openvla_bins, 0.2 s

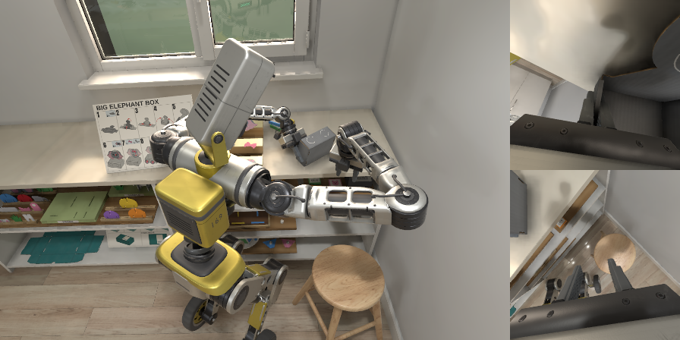R 317 17 1092, 17 60 78, 82 35 -45, 46. L 203 -47 1357, 43 90 8, 82 -43 39, 6. Base. Camera 923, -5 -74 -67

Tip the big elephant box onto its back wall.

128 128 128 128 128 128 108 129 134 128 116 122 111 12 128 128 128
